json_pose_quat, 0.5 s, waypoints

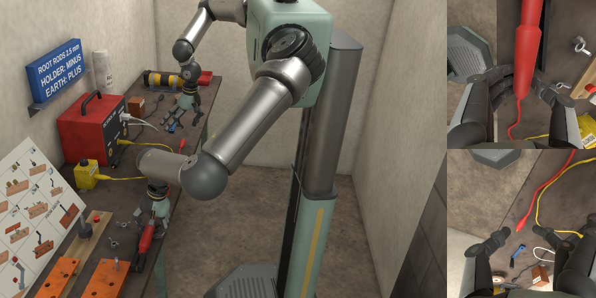R 325 -313 144, 7 -8 -99, 92 40 3, 37, tips 0 -28 145, 23 102 129, 0 27 146, -23 102 129. L 452 157 23, 20 -8 -98, 97 -13 21, 26, tips 0 24 145, 23 -20 146, 0 -20 146, -23 -18 146. Base. Camera 329 1098 900, -9 -85 -53, -100 9 3
{"right": {"position": [0.325, -0.313, 0.144], "rotation": [0.050, 0.549, 0.834, -0.014], "gripper": 0.037, "thumb": [0.000, -0.028, 0.145], "index": [0.023, 0.102, 0.129], "middle": [0.000, 0.027, 0.146], "ring": [-0.023, 0.102, 0.129]}, "left": {"position": [0.452, 0.157, 0.023], "rotation": [0.097, 0.751, 0.651, 0.048], "gripper": 0.026, "thumb": [0.000, 0.024, 0.145], "index": [0.023, -0.020, 0.146], "middle": [0.000, -0.020, 0.146], "ring": [-0.023, -0.018, 0.146]}, "base": [0.000, 0.000, 0.000]}

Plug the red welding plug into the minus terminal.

{"right": {"position": [0.352, -0.351, 0.112], "rotation": [0.098, 0.710, 0.693, -0.082], "index": [0.023, 0.102, 0.130]}, "left": {"position": [0.453, 0.157, 0.024], "rotation": [0.097, 0.751, 0.651, 0.049], "gripper": 0.011, "thumb": [0.000, 0.001, 0.136], "index": [0.023, -0.008, 0.142], "middle": [0.000, -0.006, 0.141], "ring": [-0.023, -0.008, 0.143]}}
